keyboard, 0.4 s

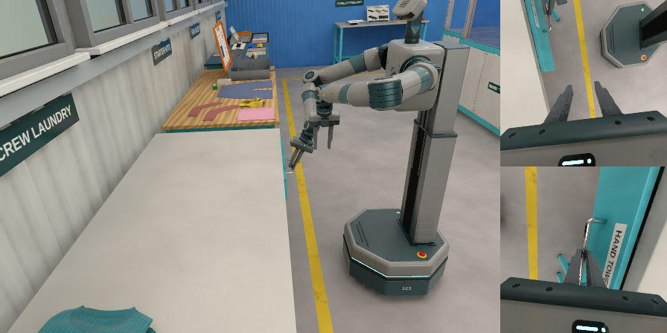R 180 929 1796, -42 91 1, -91 -42 4, 12. L 286 670 1474, 1 99 14, 100 0 -5, 50. Base. Camera 1632, -3 46 89, 100 6 0

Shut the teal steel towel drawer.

R> a8 w1 x11
